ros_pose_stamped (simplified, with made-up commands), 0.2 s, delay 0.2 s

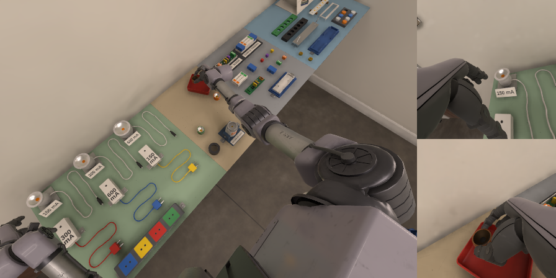R 689 -477 58, 47 47 -75, 64 -77 -8, 19, tips 17 24 124, 23 70 125, 5 45 63, -12 43 56, -28 40 50. L 589 419 157, 19 -3 -98, -88 -46 -15, 96, tips 15 12 123, 26 -105 124, 5 -106 125, -16 -106 122, -40 -102 103. Base. Camera 198 -41 793, 24 -27 -93, -74 -67 0
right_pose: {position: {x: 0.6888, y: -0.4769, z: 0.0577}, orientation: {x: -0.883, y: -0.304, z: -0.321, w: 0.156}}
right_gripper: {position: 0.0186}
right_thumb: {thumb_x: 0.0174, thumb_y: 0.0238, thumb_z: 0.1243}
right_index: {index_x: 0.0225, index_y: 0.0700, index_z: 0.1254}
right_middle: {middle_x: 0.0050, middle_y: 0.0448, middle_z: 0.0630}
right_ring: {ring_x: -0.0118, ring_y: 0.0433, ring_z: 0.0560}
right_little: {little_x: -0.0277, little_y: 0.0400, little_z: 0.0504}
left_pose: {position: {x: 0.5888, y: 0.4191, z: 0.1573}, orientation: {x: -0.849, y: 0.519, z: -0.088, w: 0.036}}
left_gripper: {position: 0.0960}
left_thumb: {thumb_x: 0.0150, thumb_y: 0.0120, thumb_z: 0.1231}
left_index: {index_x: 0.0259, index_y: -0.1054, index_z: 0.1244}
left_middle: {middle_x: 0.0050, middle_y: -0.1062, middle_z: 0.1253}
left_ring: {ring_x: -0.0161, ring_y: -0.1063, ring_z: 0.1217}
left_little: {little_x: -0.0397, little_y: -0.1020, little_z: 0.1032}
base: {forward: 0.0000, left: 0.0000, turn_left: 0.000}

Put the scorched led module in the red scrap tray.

right_pose: {position: {x: 0.6893, y: -0.4756, z: 0.0300}, orientation: {x: -0.883, y: -0.304, z: -0.321, w: 0.155}}
right_gripper: {position: 0.0033}
right_thumb: {thumb_x: 0.0235, thumb_y: 0.0668, thumb_z: 0.1043}
right_index: {index_x: 0.0195, index_y: 0.0269, index_z: 0.1024}
right_ring: {ring_x: -0.0117, ring_y: 0.0434, ring_z: 0.0560}
right_little: {little_x: -0.0274, little_y: 0.0397, little_z: 0.0512}
left_pose: {position: {x: 0.5887, y: 0.4190, z: 0.1572}, orientation: {x: -0.849, y: 0.519, z: -0.088, w: 0.036}}
